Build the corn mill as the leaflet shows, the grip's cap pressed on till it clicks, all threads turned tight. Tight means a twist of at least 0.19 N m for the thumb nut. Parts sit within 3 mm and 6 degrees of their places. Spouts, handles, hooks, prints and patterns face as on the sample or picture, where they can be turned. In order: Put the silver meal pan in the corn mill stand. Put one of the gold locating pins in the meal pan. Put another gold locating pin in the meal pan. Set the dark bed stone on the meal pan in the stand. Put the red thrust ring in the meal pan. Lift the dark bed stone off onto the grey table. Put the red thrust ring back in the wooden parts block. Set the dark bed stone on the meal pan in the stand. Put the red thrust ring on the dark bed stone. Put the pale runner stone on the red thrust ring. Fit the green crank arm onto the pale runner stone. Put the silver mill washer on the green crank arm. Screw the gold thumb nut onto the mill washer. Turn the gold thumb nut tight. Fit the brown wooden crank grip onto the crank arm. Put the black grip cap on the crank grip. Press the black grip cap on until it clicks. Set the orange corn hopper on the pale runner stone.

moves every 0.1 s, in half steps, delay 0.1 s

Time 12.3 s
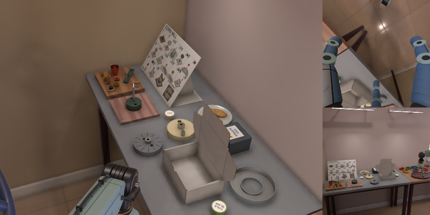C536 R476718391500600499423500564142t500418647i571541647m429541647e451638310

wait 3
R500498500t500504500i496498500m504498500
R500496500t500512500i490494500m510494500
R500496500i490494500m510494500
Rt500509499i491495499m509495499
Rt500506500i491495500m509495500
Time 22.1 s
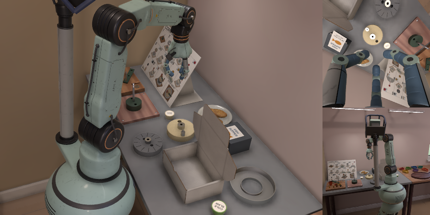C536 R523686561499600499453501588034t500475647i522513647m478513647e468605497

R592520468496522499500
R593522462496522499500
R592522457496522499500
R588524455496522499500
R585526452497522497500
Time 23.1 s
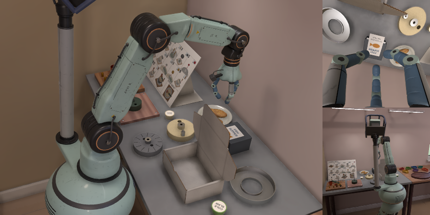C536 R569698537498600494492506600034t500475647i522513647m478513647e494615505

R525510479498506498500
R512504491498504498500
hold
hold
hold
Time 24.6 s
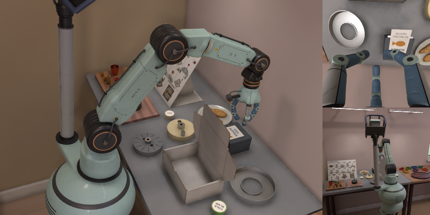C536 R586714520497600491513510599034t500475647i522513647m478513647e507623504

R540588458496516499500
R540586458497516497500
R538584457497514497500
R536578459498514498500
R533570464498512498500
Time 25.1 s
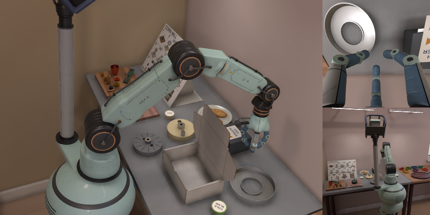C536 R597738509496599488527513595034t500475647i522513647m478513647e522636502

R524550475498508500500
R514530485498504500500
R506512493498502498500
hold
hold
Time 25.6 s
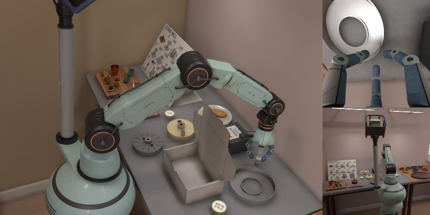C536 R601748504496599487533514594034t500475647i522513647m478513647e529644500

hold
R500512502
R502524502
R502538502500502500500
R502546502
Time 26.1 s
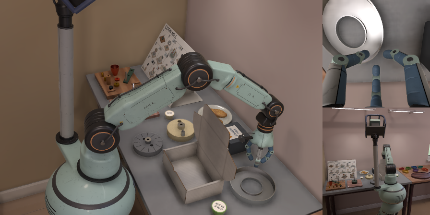C536 R601752504496599487533514593034t500475647i522513647m478513647e529645500

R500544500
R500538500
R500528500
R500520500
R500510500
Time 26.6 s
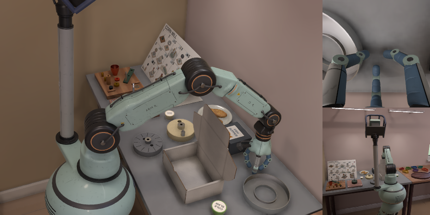C536 R601762504496599487533514593034t500475647i522513647m478513647e533651501

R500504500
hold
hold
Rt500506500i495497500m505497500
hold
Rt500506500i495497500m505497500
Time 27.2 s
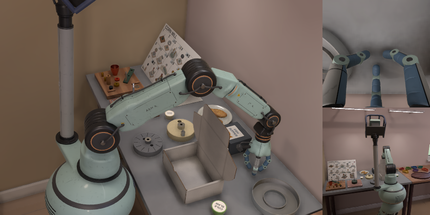C536 R601763504496599487533514593029t500478647i520511647m480511647e533652501

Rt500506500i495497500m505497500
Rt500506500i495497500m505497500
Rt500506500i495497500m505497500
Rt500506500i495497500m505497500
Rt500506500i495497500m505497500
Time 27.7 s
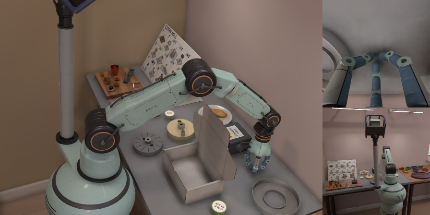C536 R601763504496599487533514593012t500488647i512507647m488507647e533651501

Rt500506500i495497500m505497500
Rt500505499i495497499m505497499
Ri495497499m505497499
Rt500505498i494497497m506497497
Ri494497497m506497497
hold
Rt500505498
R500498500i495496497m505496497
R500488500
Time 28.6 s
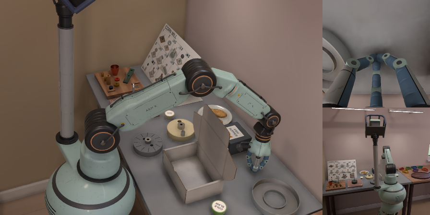C536 R601763504496599487533514593000t500494647i507505647m493505647e533651501

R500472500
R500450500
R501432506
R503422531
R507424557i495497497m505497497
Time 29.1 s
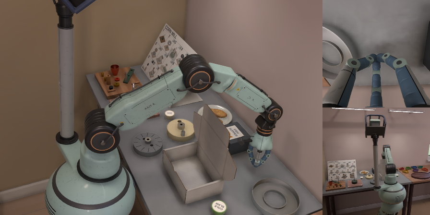C536 R602752505496599487533514593000t500494647i507504647m493504647e530646501

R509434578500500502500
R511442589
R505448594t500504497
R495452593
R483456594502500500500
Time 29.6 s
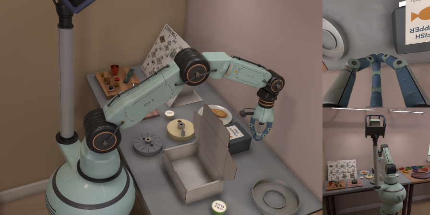C536 R604733528495599487533514593000t500494647i507505647m493505647e527646512

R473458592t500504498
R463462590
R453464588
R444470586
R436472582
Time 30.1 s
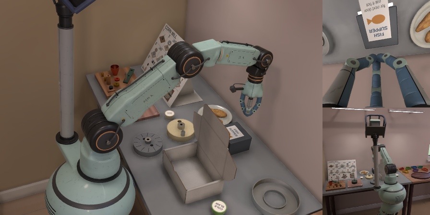C536 R595723551495599487533514593000t500494647i507504647m493504647e522645520

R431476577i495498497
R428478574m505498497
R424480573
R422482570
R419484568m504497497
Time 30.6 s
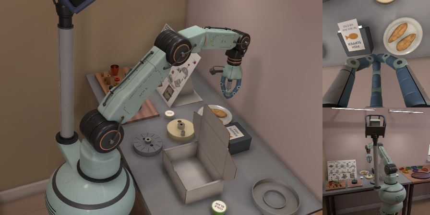C536 R576716572496599487533514593000t500494647i507505647m493505647e511638528

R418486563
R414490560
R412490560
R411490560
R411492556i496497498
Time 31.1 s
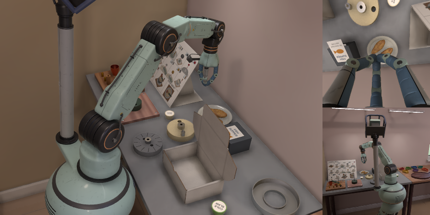C536 R553713590496599487533514593000t500494647i507505647m493505647e499632534

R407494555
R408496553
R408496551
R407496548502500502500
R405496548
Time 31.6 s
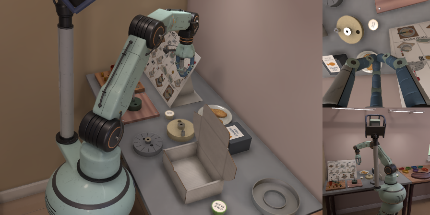C536 R527711604496599487533514593000t500494647i507505647m493505647e488629539

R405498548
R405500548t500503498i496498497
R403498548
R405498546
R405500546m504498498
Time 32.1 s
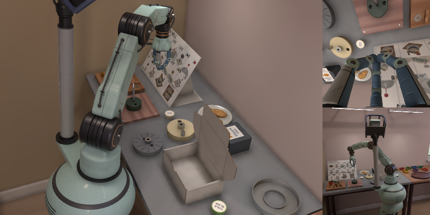C536 R498710619496599487533514593000t500494646i507505646m493505646e476630546

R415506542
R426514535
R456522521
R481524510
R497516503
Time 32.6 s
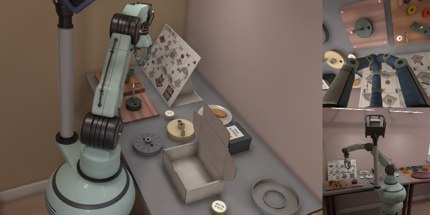C536 R480713627496599487533514593000t500494646i507505646m493505646e470633551

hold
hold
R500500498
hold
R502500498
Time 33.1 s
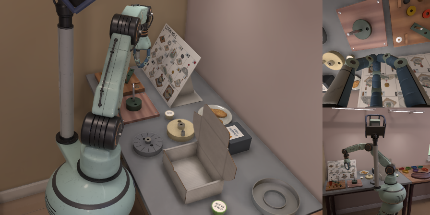C536 R480715628495599487533514593000t500494646i507505646m493505646e470634552

R512500492t500497499i501500499m499500499
R524500483t500487500i509505500m491505500
R544500469500498500500t500481501i515508501m485509501
R566500455500496500500t500484501m486508501
R580500444500494500500
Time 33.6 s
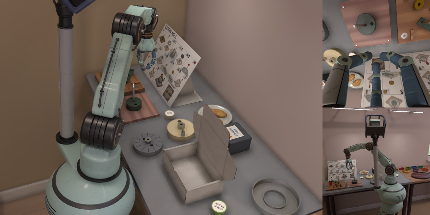C536 R487715623495599487532514594024t500479647i517510647m483510647e472631549

R586500440500494500500t500498500
R588500438500494500500m499500500
R590502438
R588502438498496498500t500501500
R588500436498494498500
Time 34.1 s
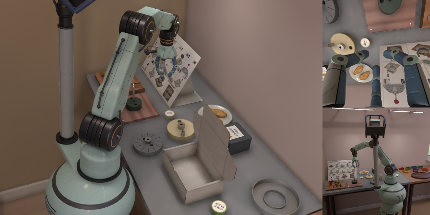C536 R511716606495599487528513595036t500474647i522513647m478513647e481626539

R588500438500494498500
R590502437498494500500
R588500438498496500500
R588500438500496498500
R588500438500494498500
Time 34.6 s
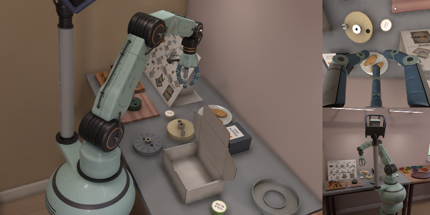C536 R536716589496599487523513596035t500475647i522513647m478513647e490624531

R588502436498494498500
R586504436498494500500
R583504433
R580506430498496498500
R579508426498494498500
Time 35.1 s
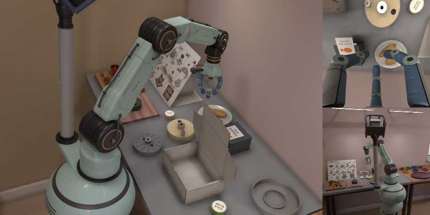C536 R562717569497599487517513598035t500475647i522513647m478513647e501626523

R575512423500494498500
R574514420500494498500
R568516417498494500500
R565518414498494500500
R561520413498494498500
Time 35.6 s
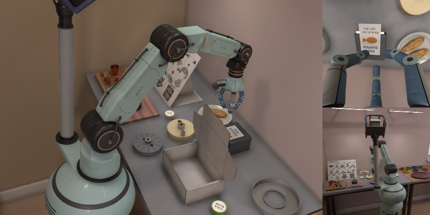C536 R579720549498599487512513598035t500475647i522513647m478513647e508629518

R557522411498494498500
R552522407500494500500
R550524407500494500500
R548526408498494500500
R548526406498494498500
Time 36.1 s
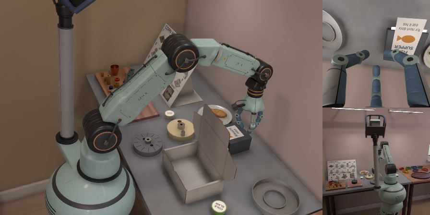C536 R594727524498599487507513599035t500475647i522513647m478513647e517633508

R546528406498494498500
R546528408498494500500
R546530408498494500500
R545536412500494500500
R534550434
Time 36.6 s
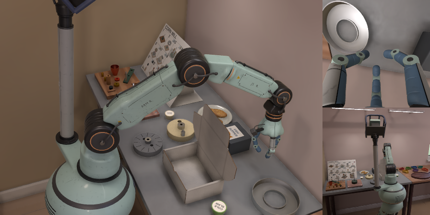C536 R607735498499599487501514599035t500475647i522513647m478513647e526640498

R522562456498498498500
R511554478498498498500
R504538493
R500518500
hold
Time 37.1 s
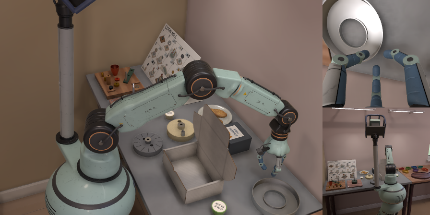C536 R612748489500599487499513599035t500475647i522513647m478513647e533649493

hold
R500500500
R500502500
R502512500
R504524501
R504538501
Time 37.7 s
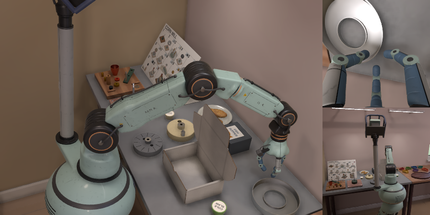C536 R612750490500599486499514599035t500475647i522513647m478513647e533650494

R504548501
R504546501
R502538500
R500530500
R500520500
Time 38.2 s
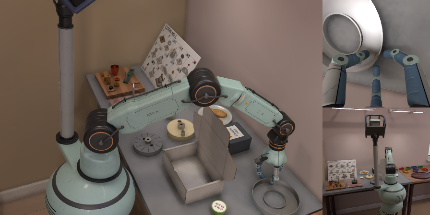C536 R613762490500599486499514599035t500475647i522513647m478513647e537657494

R500510500
R500504500
hold
hold
Rt500506500i495497500m505497500
hold
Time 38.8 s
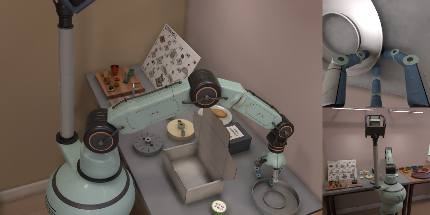C536 R613763490500599486499514599035t500475647i522513647m478513647e537657494

Rt500506500i495497500m505497500
Rt500506500i494496500m505497500
Rt500506500i495497500m505497500
Rt500506500i494496500m505497500
Rt500506499i494496499m505497499
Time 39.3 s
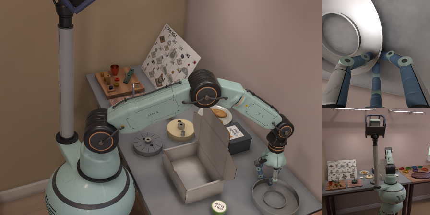C536 R613763490500599486499514599015t500486647i514508647m486509647e537657494

Rt500506499i494497499m505497499
Rt500505500i496498499m505497500
Rt500499500i499499499
Rt500501499i498498499m500499500
Rt500513493i484490490m513492491
Rt500525485i472483478m526485478
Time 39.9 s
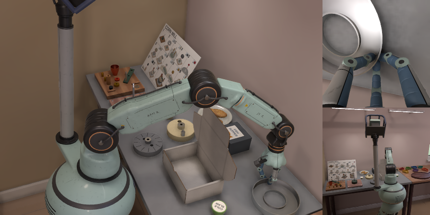C536 R613763490500599486499514599006t500489647i509506647m491505647e537657494

Rt500531477i467479467m532481468
Rt500530478i467479467
hold
Rt500529479
hold
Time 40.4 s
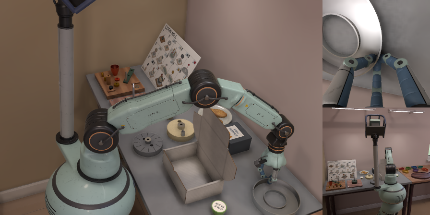C536 R613763490500599487499513599000t500492646i506506646m496505644e537657494

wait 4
R498498500
hold
R500498500
hold
R500496500
R500486500
R500470500
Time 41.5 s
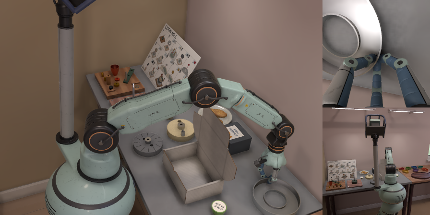C536 R613762490500599487499513599000t500492646i506506646m496505644e537657494

R500448500
R498424502
R495408513
R489404530498502500500
R481418557498506500500
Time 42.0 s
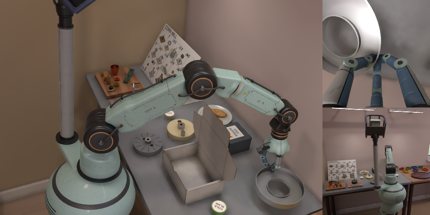C536 R612744492500599487499513599000t500492646i506506646m496505644e533649494

R474436580498508502500
R471452592498508502500
R469460598500508500500
R467464599500510500500
R467466599500510502500
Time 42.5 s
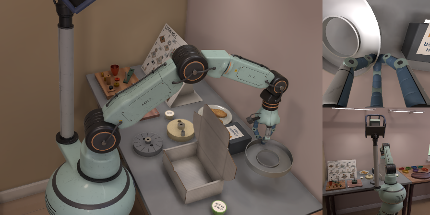C536 R604729515500599487507513599000t500492646i506506646m496505644e525640503

R469466600500510502500
R469466600500508500500
R469466600500508500500
R468468597500510500500
R464470594500510502500
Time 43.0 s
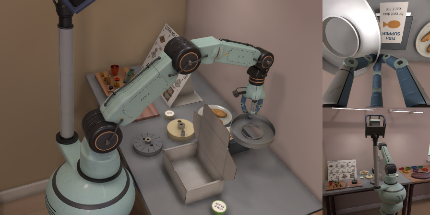C536 R596720542498599487516513598000t500492646i506506646m496505644e520638515

R458470595500508502500
R450472593500508500500
R442474591500508500500
R435478588500506500500
R432484581498506502500
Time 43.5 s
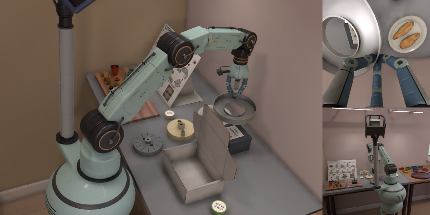C536 R582713568497599487523513596000t500492646i506506646m496505644e514639525

R425488575500506502500
R420492572500504502500
R413494566500504500500
R408496561500504500500
R408500553
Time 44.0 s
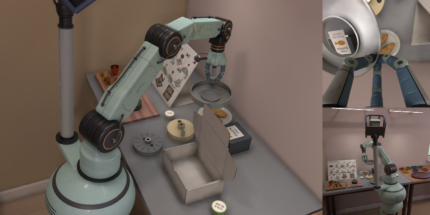C536 R561710588497599487528513595000t500492646i506506646m496505644e504635533

R404502550500502502500
R403504548
R401504547500502502500
R401506549
R403504548500502502500
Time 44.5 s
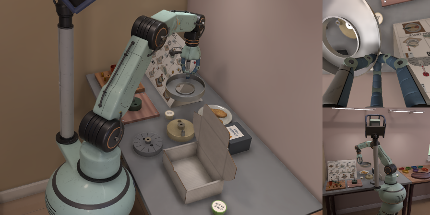C536 R531712603497599487530513595000t500492646i506506646m496505644e490629538

R403504548
R401506547498502502500
R403506548498502502500
R403504548500502502500
R403504548500502502500
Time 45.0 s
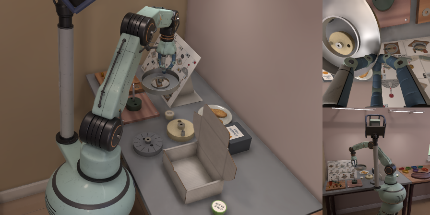C536 R507713614496599487531514594000t500492646i506506646m496505644e482629543

R405504546500502502500
R410506545500502502500
R422504538
R442502528
R463500516
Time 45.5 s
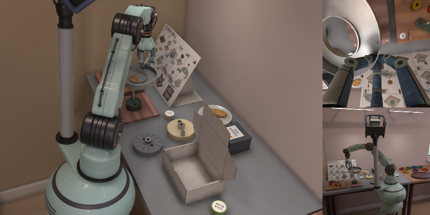C536 R483715626496599487533514594000t500492646i506506646m496505644e472632550

R484500507
hold
R500498500
R500498500
R500500500
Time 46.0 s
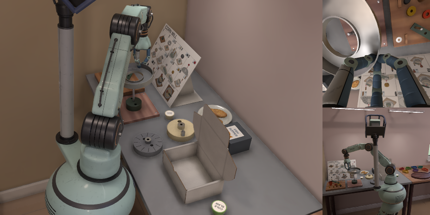C536 R480715628495599487533513594000t500492646i506506646m496505644e470633552

R500510500498502502500
R500524500
R500538500496500501500
R498544500
R498550500
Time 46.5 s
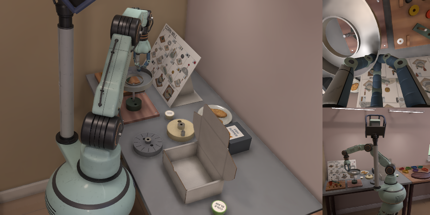C536 R479723628495599486533515593000t500492646i506505646m496505644e470636554

R498550500498500502500
R498550500496500501500
R498550500
R498550500498500502500
R498550500
